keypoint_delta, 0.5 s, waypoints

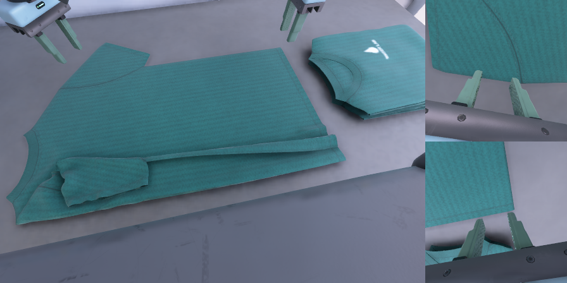R 200 309 484, 0 100 0, -21 0 98, 38. L -355 311 408, -1 100 0, -39 -1 -92, 45. Base. Head -12 63. Camera 1140, 0 89 45, 100 0 0

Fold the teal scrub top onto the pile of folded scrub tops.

R496561514 L485561512 B500500500
